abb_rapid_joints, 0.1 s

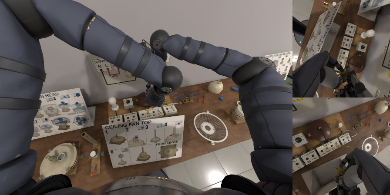R joints 94 22 -83 91 97 -102 119, 483 -22 355, -45 42 -79, 48 -63 -61, 14, tips 15 26 125, 15 68 126, 6 43 71, -10 41 62, -21 39 56. L joints 125 0 -115 110 -84 72 82, 464 -28 353, 83 -11 -54, 46 -42 78, 1, tips 15 -34 124, 16 -56 125, 7 -45 63, -10 -42 56, -22 -42 51. Torso joints 807. Base. Head 0 50. Camera 127 0 714, 64 0 -77, 0 -100 0
T_ROB_R: MoveAbsJ [93.8,21.7,-83.4,90.7,96.8,-101.6,119.4], vmax, fine, tool0;
T_ROB_R: g_MoveTo 14.0;
T_ROB_R: Set_thumb [14.7,26.4,124.6];
T_ROB_R: Set_index [15.2,67.6,125.6];
T_ROB_R: Set_middle [6.5,43.2,70.6];
T_ROB_R: Set_ring [-10.3,40.9,62.3];
T_ROB_R: Set_little [-21.3,39.0,56.3];
T_ROB_L: MoveAbsJ [125.1,-0.2,-114.9,110.1,-83.9,71.9,81.8], vmax, fine, tool0;
T_ROB_L: g_MoveTo 1.4;
T_ROB_L: Set_thumb [15.4,-34.2,123.8];
T_ROB_L: Set_index [16.0,-56.1,125.5];
T_ROB_L: Set_middle [6.8,-45.1,62.6];
T_ROB_L: Set_ring [-10.0,-42.4,56.1];
T_ROB_L: Set_little [-21.7,-41.9,51.3];
Set_torso [806.7];
Set_base [0.0,0.0,0.0];
Set_head [0.1,49.9];

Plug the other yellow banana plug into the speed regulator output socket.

T_ROB_R: MoveAbsJ [94.9,21.7,-82.9,89.1,96.3,-102.2,117.0], vmax, fine, tool0;
T_ROB_R: g_MoveTo 14.5;
T_ROB_R: Set_thumb [14.8,25.8,124.6];
T_ROB_R: Set_index [14.8,68.1,125.6];
T_ROB_R: Set_middle [6.5,43.2,72.4];
T_ROB_R: Set_ring [-10.3,41.0,64.1];
T_ROB_R: Set_little [-21.4,39.0,58.0];
T_ROB_L: MoveAbsJ [124.6,0.9,-114.8,110.3,-83.7,71.2,81.2], vmax, fine, tool0;
T_ROB_L: g_MoveTo 0.1;
T_ROB_L: Set_thumb [17.2,-49.9,118.3];
T_ROB_L: Set_index [19.1,-38.6,118.5];
T_ROB_L: Set_middle [6.8,-45.2,63.2];
T_ROB_L: Set_ring [-10.1,-42.6,55.8];
T_ROB_L: Set_little [-21.4,-41.8,51.3];
Set_head [0.1,49.8];
